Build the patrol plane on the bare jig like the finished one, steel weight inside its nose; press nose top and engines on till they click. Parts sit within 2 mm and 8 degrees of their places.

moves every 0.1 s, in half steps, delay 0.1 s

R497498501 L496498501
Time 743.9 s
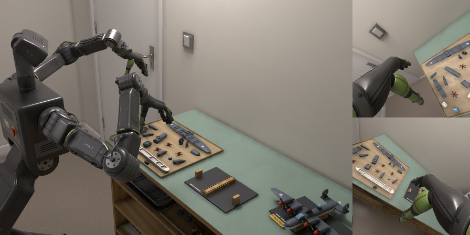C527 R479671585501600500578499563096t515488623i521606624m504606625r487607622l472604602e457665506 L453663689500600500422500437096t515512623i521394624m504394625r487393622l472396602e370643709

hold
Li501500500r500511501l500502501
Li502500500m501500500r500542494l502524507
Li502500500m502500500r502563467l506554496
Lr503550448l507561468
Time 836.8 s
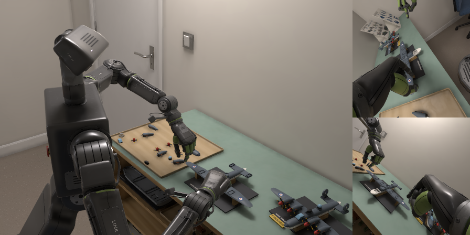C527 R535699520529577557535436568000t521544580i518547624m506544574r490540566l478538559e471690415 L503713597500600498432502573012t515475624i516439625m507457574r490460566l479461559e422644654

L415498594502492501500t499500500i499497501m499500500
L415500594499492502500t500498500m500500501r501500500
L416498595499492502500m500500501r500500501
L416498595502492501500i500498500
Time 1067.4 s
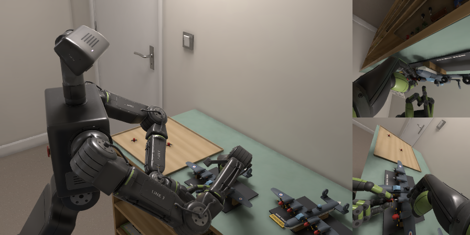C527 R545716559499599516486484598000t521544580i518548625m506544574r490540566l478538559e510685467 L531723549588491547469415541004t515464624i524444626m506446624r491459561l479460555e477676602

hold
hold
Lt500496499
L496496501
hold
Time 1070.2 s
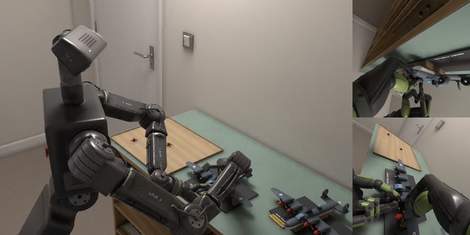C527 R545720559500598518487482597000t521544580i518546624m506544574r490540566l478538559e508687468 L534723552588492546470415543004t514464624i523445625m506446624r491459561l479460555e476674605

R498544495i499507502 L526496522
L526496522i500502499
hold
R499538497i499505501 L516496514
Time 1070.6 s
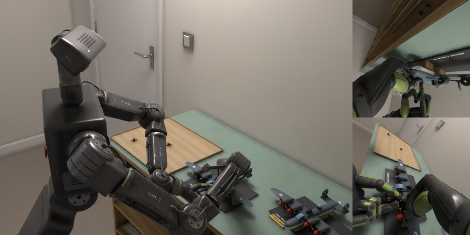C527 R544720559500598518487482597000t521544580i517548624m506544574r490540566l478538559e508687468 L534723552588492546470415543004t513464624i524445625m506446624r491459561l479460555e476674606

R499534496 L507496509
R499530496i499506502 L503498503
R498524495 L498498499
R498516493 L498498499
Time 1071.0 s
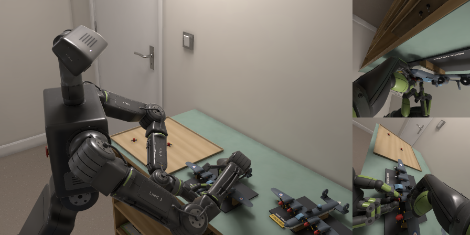C527 R544720559499598518487482598000t521544580i517547624m506544574r490540566l478538559e508687468 L534723552588491547469415542004t514464624i524444625m506445625r491459561l479460555e476675605

R498510493
hold
R499510497i499505501
hold
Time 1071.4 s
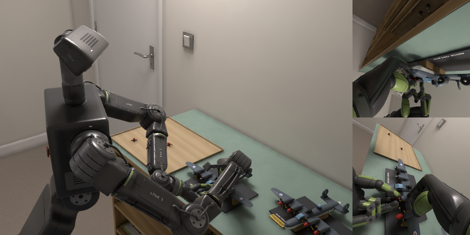C527 R544720558499599517487483598000t521544580i517549625m506544574r490540566l478538559e509687467 L534723552588491547469415542004t514464624i524444625m506445625r491459561l479460555e476675605

Ri499504501
Ri499505502
R498504499
R498500499 L498498499
R497494501i499506502
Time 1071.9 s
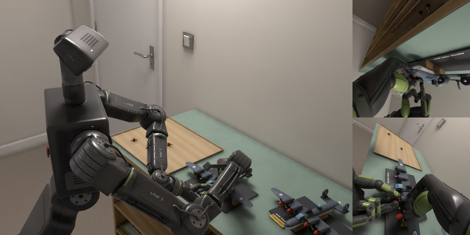C527 R545720558499599516487484598000t521544580i517550625m506544574r490540566l478538559e509687467 L534723552588491547469415542004t514464624i524444625m506445625r491459561l479460555e476675605

R497486501i499503501 Lt500497499
R497484501
R498486499i501495499
Ri501495499
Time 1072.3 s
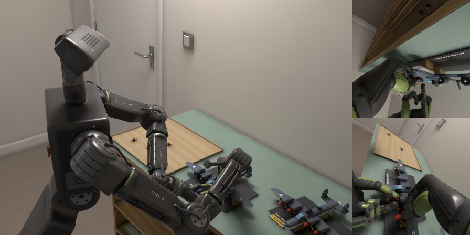C527 R544718559498599516487484598000t521544580i516553626m506544574r490540566l478538559e509686467 L534723552588491547469415542004t513464624i524444625m506445625r491459561l479460555e476675605

R498494499
Ri500498499
hold
R496498499
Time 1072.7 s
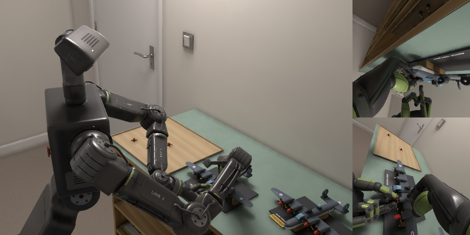C527 R545717559498599516487484598000t521544580i517546624m506544574r490540566l478538559e509686467 L534723552588491547469415542004t513464624i524444625m506445625r491459561l479460555e476675605

Ri500502501
Ri500502501
hold
hold
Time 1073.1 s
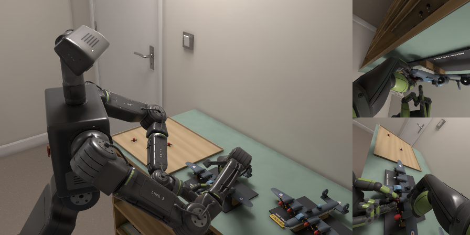C527 R544717558499599516487484598000t521544580i518547624m506544574r490540566l478538559e509686467 L534723552588491547469415542004t513464624i524444625m506445625r491459561l479460555e476675605

R498502499
R500506500500498500500
R500510500
R498512499
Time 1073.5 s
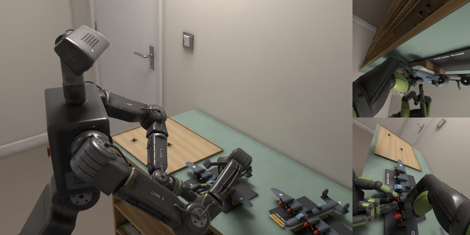C527 R545718558498599516486484598000t521544580i518548625m506544574r490540566l478538559e509686467 L534723552588491547469415542004t513464624i524444625m506445625r491459561l479460555e476675605

R496516499
R498518499
R498526499
R497532497i499501500 L501498498498500499500
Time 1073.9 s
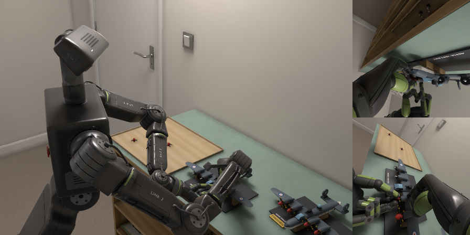C527 R545720559499599517486483598000t521544580i518546624m506544574r490540566l478538559e509687468 L534723552588491547469415542004t513463624i524444625m506445625r491459561l479460555e476675605

R498534495 L508498503496500499500
R498536493i499503501 L512498507495500496500
R499538491i500501500 L519498513495500496500
R499540491 L523498519496500494500
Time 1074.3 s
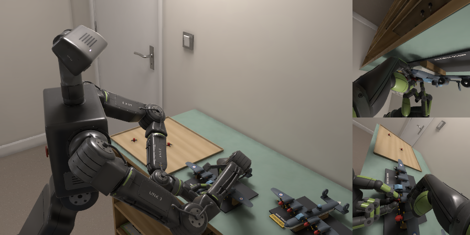C527 R544720559499598518486482597000t521544580i517546624m506544574r490540566l478538559e508687468 L535723552588491547468417545003t513464624i524445625m506446624r491459561l479460555e476675605

R499544491i500501500 L530496524496498494500
R498546493i499502501 L533496527496498494500t503496499
L533496527
R500544494i499500500 L532496524
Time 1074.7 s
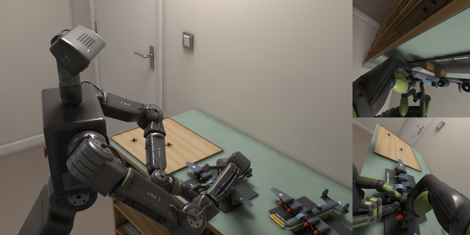C527 R544721559500598519486482597000t521544580i517549625m506544574r490540566l478538559e508688468 L535723552588491546466419549003t512464624i524447624m506446624r491459561l479460555e475676607

R505538493 L522494516e506488502
R503532492 L510494508
R503526492i499502501 L502496501
R503520491i499503501 L497496497
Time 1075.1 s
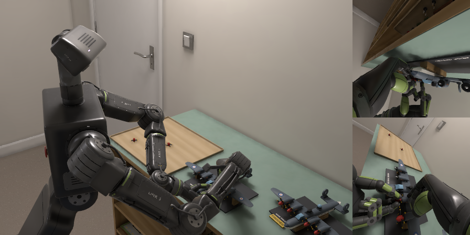C527 R544721560499598518486482597000t521544580i517548624m506544574r490540566l478538559e508687469 L535723552588490547465419548003t512464623i524446625m506445624r491459561l479460555e475675606

R502514490i499503501 L497498497t502497500
R501508492i499502500
R503506492 L499498497
Ri499503501 Lt501497499
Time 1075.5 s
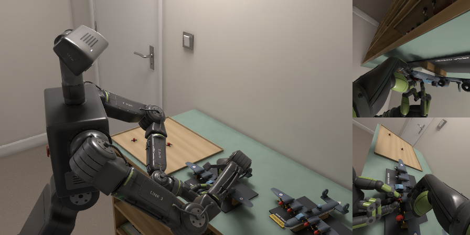C527 R544720559498599516486484598000t521544580i517549625m506544574r490540566l478538559e509687468 L535723552587490548465419547004t513464624i524445625m506445625r491459561l479460555e475676605

Ri500499500
Ri500498499
R501508496i500497499
R500508500i501496498
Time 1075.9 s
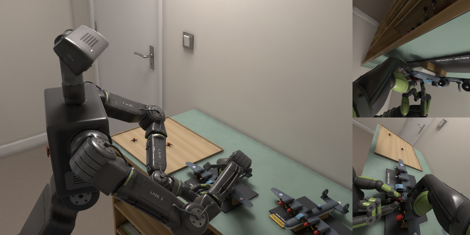C527 R544720559498599516486484598000t521544580i517549624m506544574r490540566l478538559e509687468 L535723552587490548465419547004t513464624i524445625m506445625r491459561l479460555e475676605

R499508504i501495498 L498498499
R498508506i500499500
R496504505i501496499
R497496503i500498500
